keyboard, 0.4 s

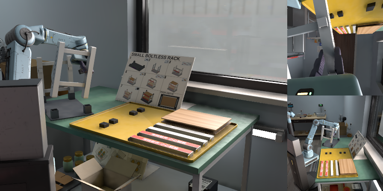R -255 276 1494, 40 60 -69, 76 20 62, 24. Base. Camera 492, 0 26 97, 100 0 0

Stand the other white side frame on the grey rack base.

> a11 f2 w1 i4 e9 l10 x10
